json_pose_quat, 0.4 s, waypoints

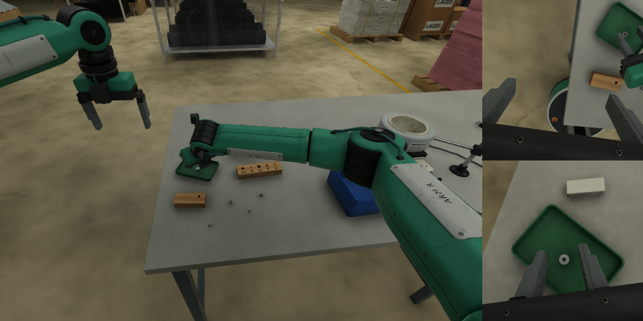R 715 120 891, 48 27 -83, 50 -87 0, 38. L 640 269 1097, 0 0 -100, 0 -100 0, 110. Camera 140 -2 1411, 74 -4 -67, -5 -100 0
{"right": {"position": [0.715, 0.120, 0.891], "rotation": [0.073, -0.925, -0.248, -0.278], "gripper": 0.038}, "left": {"position": [0.640, 0.269, 1.097], "rotation": [0.000, 1.000, 0.000, -0.001], "gripper": 0.110}}

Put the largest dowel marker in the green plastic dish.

{"right": {"position": [0.684, 0.103, 0.957], "gripper": 0.060}, "left": {"position": [0.640, 0.270, 1.097]}}
